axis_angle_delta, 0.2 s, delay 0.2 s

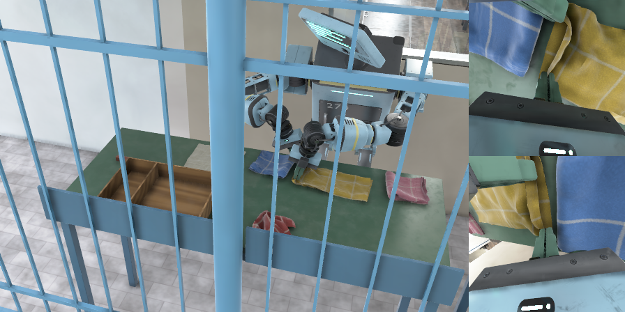R 431 -161 29, 1 47 -88, 1 -88 -47, 1. L 529 -147 22, -3 -23 -97, -1 97 -23, 2. Base. Camera 2039 36 1170, -79 -23 -58, -28 96 0

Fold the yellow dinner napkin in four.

right gripper: 0.0
left position: 0.4 -0.2 0.3; rotation: -0.99 -0.08 0.09 0.3; gripper: 0.0
